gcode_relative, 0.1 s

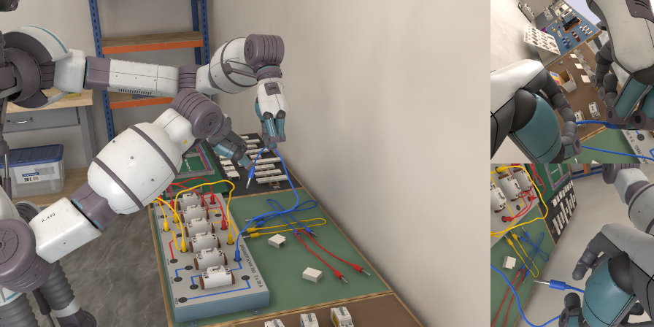R 708 -10 353, 61 33 -72, -47 88 2, 11, tips 24 36 133, 26 81 135, 9 55 93. L 755 30 377, 1 -3 -100, -47 88 -4, 0, tips 25 -48 134, 28 -65 135, 9 -56 78. Base. Camera 1005 -1167 843, -24 89 -38, 97 24 -4

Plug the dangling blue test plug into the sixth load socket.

T1 G91 G1 X0.0 Y0.0 Z0.0 A0.0 B0.0 C0.0 S11.2
